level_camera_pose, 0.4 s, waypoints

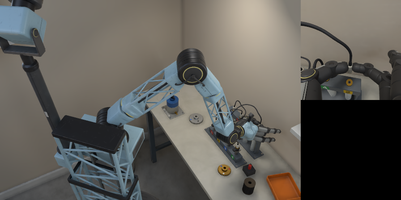R 509 1303 1103, 78 37 51, 55 0 -83, 6, tips 0 -17 157, 30 98 175, 0 12 159, -30 95 176. Base. Camera 1523, -5 70 72, 100 7 0
R627826526578537551555500417006t500500500i500500500m500500500r500500500 B500500500

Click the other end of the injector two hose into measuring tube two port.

R626829525578537551555500416000t500516491m500474483
